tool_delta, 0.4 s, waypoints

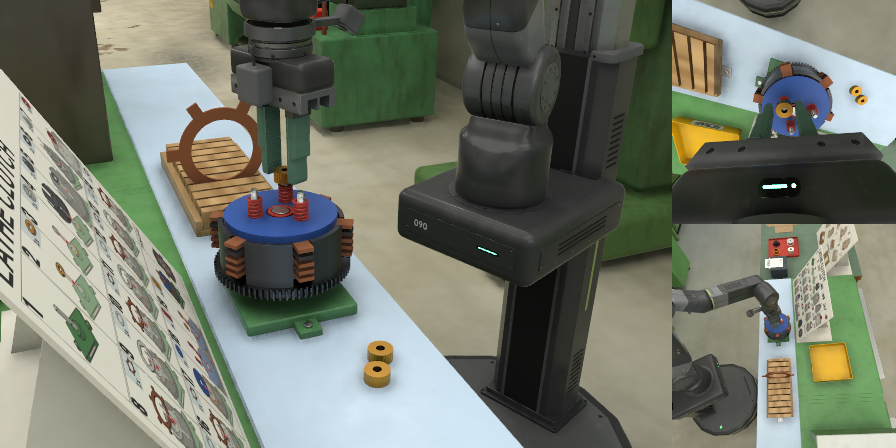R -54 284 734, 0 100 0, 69 0 -72, 31. Base. Camera 429, 0 43 90, 100 0 0

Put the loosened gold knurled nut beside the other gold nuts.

R500500500500500550500 B500500500
